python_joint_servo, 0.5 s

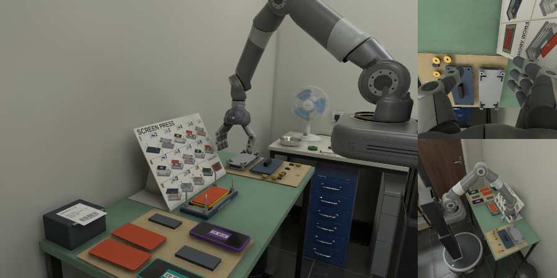R joints 5 45 -22 102 15 44 -52, 580 -202 130, 2 1 -100, 100 -2 2, 103, tips 0 -64 176, 30 62 178, 0 62 178, -30 62 178. Torso joints 876. Base. Camera 89 968 481, 46 -85 -24, -88 -48 2
arm.servo_j([0.082, 0.779, -0.381, 1.772, 0.258, 0.773, -0.909])
arm.gripper.move(0.103)
arm.move_thumb(0.000, -0.064, 0.176)
arm.move_index(0.030, 0.062, 0.178)
arm.move_middle(0.000, 0.062, 0.178)
arm.move_ring(-0.030, 0.062, 0.178)
torso.move(0.876)
base.move(0.000, 0.000, 0.000)

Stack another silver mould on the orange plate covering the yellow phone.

arm.servo_j([0.287, 0.914, -0.363, 1.528, 0.199, 0.887, -1.047])
